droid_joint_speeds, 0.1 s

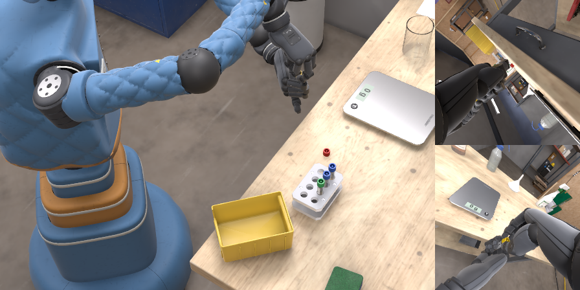R joints 118 19 -108 81 77 -98 114, 626 -175 125, 0 1 -100, 54 -84 -1, 7, tips 14 34 123, 24 56 124, 6 58 124, -14 43 56. L joints 94 -1 -117 58 70 22 -69, 674 -184 63, 85 -53 0, 53 84 14, 0, tips 57 -99 77, 25 -46 62, 6 -47 60, -14 -46 63. Torso joints 306. Camera 314 -1375 1409, 5 62 -78, 98 -17 -7

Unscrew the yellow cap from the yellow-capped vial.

[0.00, 0.00, 0.00, 0.00, 0.00, 0.00, 0.00, 1.00, 0.000, 0.000, 0.000, 0.000, 0.000, 0.000, 0.000, 0.000, 0.000, 0.000, 0.000, 0.000, 0.00, 0.00, 0.00, 0.00, 0.00, 0.00, 0.00, 1.00, 0.040, 0.010, 0.000, 0.000, -0.019, 0.078, 0.000, -0.019, 0.099, 0.000, -0.009, 0.047, 0.000]
